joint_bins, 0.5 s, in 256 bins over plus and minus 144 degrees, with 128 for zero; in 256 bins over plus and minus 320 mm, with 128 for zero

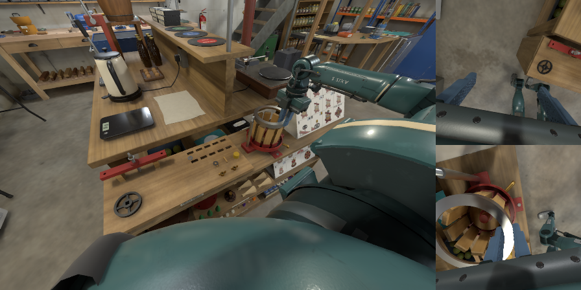R joints 92 96 -92 98 -90 89 -82, 336 -549 181, 0 0 -100, -99 10 0, 17. L joints 133 48 -115 79 -65 103 -153, 482 332 408, 0 0 -100, 0 -100 0, 110. Torso joints 360. Base. Head -35 46. Camera 95 -46 549, 56 -40 -72, -58 -82 0

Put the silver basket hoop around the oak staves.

127 128 127 128 128 127 128 0 128 128 128 128 128 128 128 255 128 128 128 128 128 128
